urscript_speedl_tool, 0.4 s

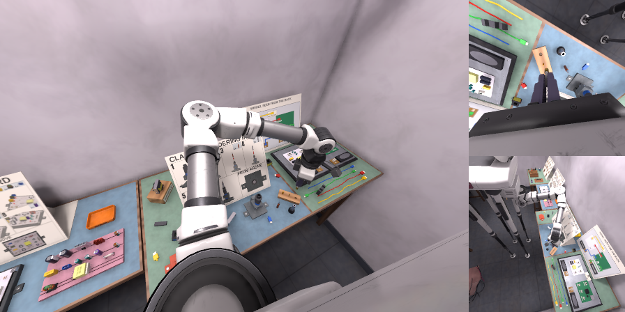R 264 531 369, 0 100 0, -42 0 -91, 5. Base. Camera 682, 0 71 70, 100 0 0

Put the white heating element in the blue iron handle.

speedl(in_tool([-0.155, 0.127, -0.112, 0.00, 0.00, -0.21]), a=5)
rq_move(255)
set_base([0.000, 0.000, 0.000])
